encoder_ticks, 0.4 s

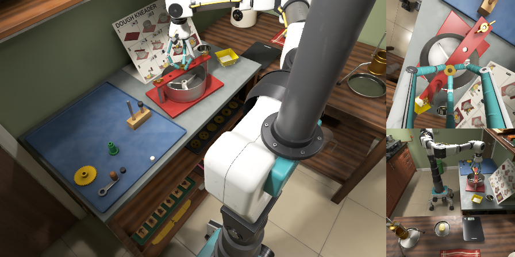R joints 91 64 -96 102 89 -84 41, 565 -393 984, 1 2 -100, 100 -5 1, 24, tips 0 -20 198, 16 7 198, -16 8 198. Torso joints 423. Base. Camera -73 263 1677, 43 -47 -78, -77 -63 -5
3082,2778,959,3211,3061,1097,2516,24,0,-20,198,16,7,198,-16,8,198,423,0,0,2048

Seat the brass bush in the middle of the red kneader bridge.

3073,2775,956,3205,3057,1107,2513,9,0,6,189,-12,-14,184,12,-13,185,423,0,0,2048
